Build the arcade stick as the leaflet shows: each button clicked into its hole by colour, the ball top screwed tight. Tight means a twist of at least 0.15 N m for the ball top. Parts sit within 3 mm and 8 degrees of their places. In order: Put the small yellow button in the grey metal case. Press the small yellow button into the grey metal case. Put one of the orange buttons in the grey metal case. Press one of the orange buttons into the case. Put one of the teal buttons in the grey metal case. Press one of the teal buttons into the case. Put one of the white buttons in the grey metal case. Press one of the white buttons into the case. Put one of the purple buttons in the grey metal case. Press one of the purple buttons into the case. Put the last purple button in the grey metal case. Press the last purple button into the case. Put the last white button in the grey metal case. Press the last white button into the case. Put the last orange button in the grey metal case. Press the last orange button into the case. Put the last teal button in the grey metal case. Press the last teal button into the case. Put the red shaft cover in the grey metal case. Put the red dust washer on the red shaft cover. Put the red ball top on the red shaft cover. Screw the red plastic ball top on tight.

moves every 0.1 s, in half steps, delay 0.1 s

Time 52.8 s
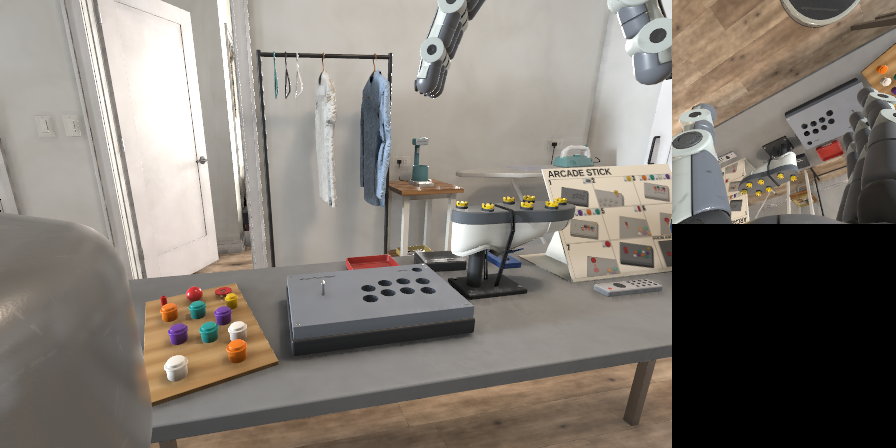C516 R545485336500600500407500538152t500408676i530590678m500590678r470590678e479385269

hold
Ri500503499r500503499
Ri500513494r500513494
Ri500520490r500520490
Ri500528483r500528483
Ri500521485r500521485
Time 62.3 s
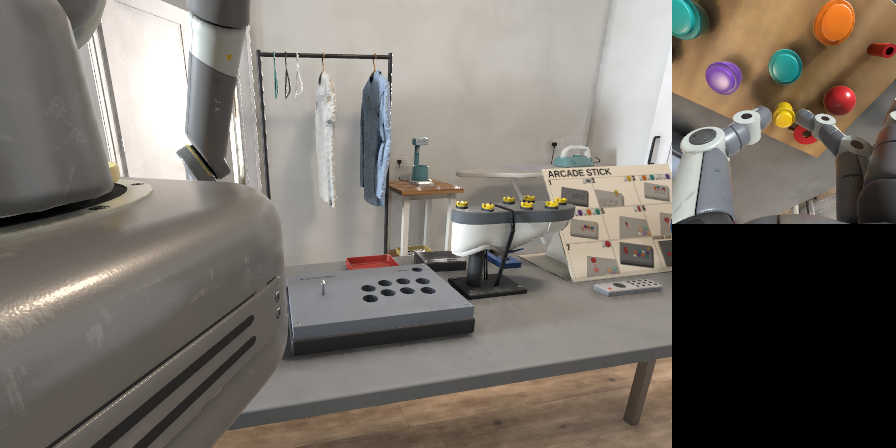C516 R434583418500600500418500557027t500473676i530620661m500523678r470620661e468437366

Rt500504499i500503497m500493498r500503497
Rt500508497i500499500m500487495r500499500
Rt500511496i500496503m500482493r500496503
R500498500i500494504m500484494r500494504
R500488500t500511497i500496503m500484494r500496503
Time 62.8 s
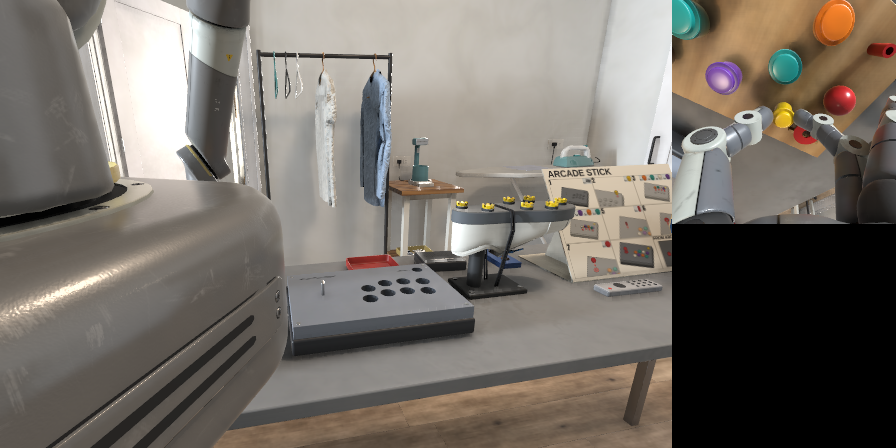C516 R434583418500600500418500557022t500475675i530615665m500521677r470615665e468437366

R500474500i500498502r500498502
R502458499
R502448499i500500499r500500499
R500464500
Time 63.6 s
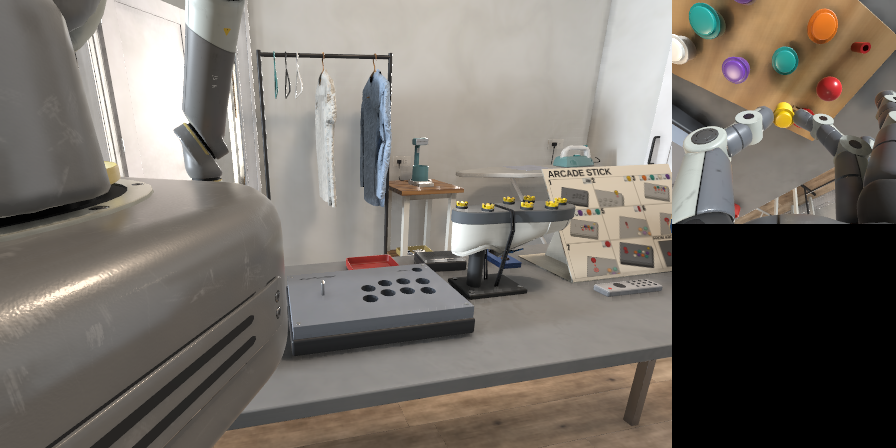C516 R435573419500600500418500557022t500476675i530605672m500521677r470605672e469430362

R521482502e521492492
R543468505
R569466508
R584472510500504500500
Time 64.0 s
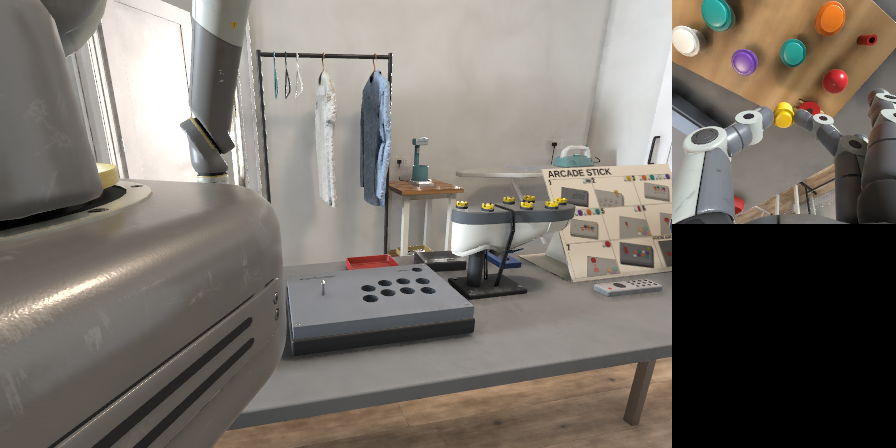C516 R439569419500600500418500557022t500476675i530600675m500521677r470600675e473428360

R594480511
R601484511498504501500
R605488510498506501500
R605488512500506500500
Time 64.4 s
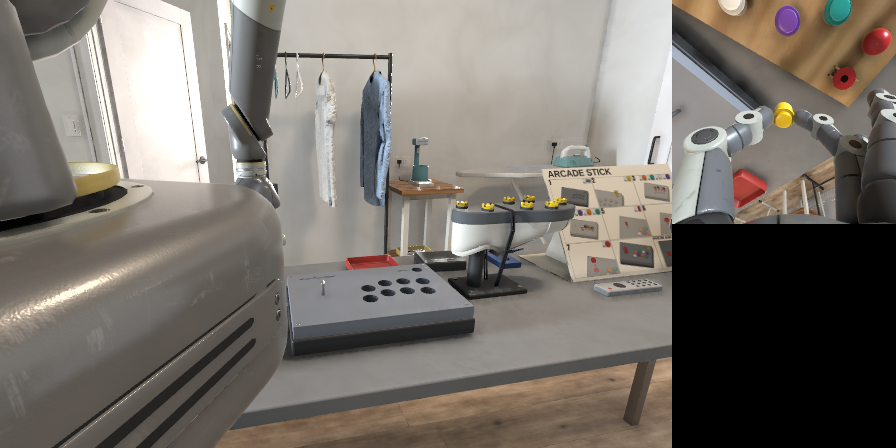C516 R460564421500600500419500559022t500476675i530600675m500521677r470600675e485425356

R603486513500506500500
R603482511499506498500
R603482513499506498500
R601482513500506500500
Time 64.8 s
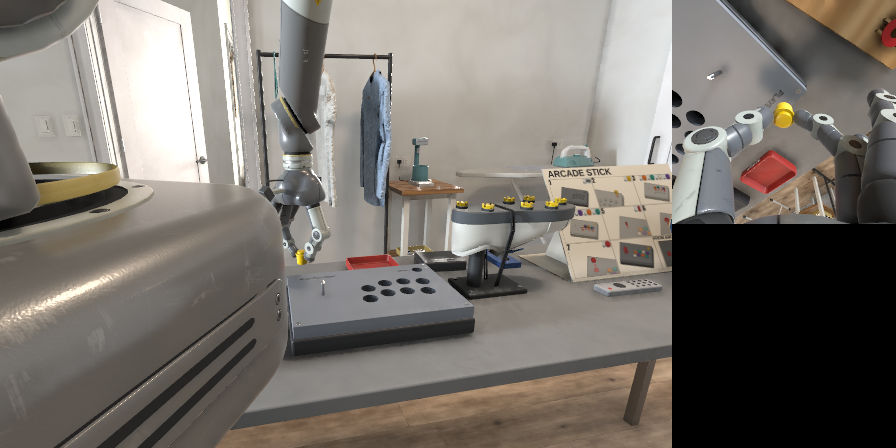C516 R483561424500600500422500563022t500476675i530600675m500521677r470600675e496425352

R601484513500506500500
R603484513499506498500
R603486513499506498500
R603488513502504499500e546522487
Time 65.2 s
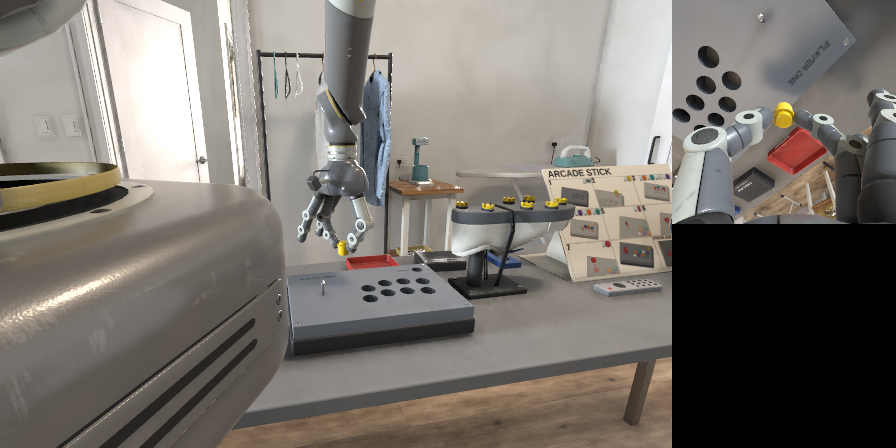C516 R505557427500600500425500566022t500476675i530600675m500521677r470600675e505428349

R605490510502504499500
R605492510500506500500
R594498511
R584506512499504498500
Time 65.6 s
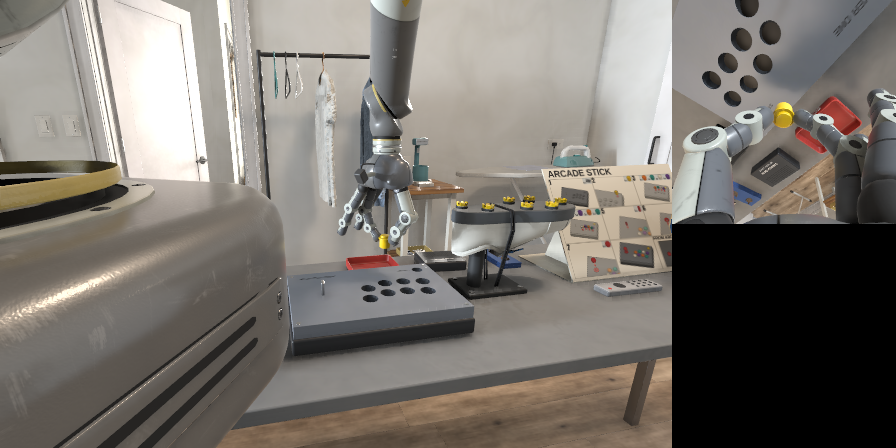C516 R529555430500600500428500569022t500476675i530600675m500521677r470600675e514433347

R569516508
R550524507502500499500
R526518503
hold
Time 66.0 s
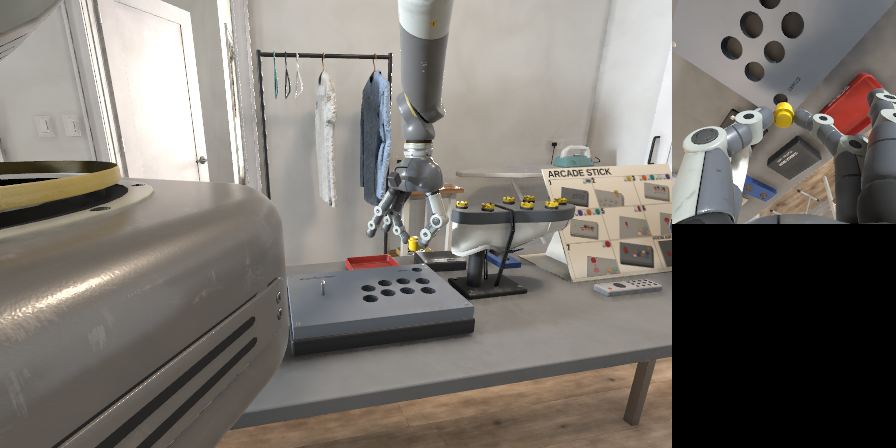C516 R544558432499600500429500570022t500476675i530600675m500521677r470600675e519442348

hold
hold
R501524502
R503546503
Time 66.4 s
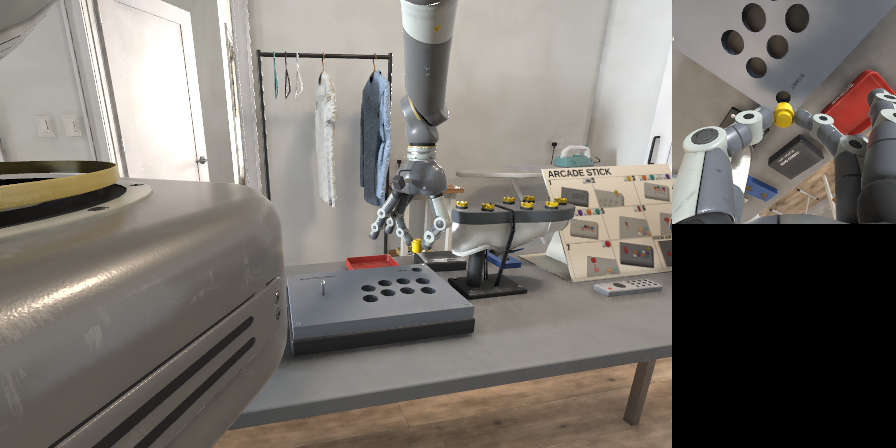C516 R545559432500600500429500570022t500476675i530600675m500521677r470600675e519443348

R501546502
R500532500
R499522498
R500518500
